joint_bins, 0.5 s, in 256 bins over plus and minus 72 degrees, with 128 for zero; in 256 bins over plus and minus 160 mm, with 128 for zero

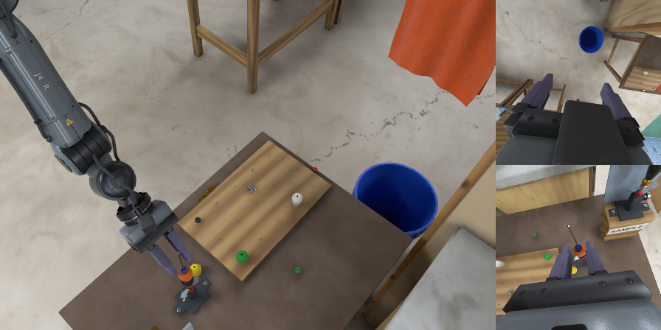R joints 19 97 -78 100 14 -4 -90, 388 -592 191, 70 0 -71, 1 -100 0, 29. L joints 139 -10 129 78 74 52 -149, 541 374 592, 0 0 -100, 0 -100 0, 94. Torso joints 648. Base. Camera 710 -742 1040, -37 40 -84, 74 68 0

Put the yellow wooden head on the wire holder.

116 113 112 127 168 108 124 114 128 128 128 128 128 128 128 255 128 128 128 128
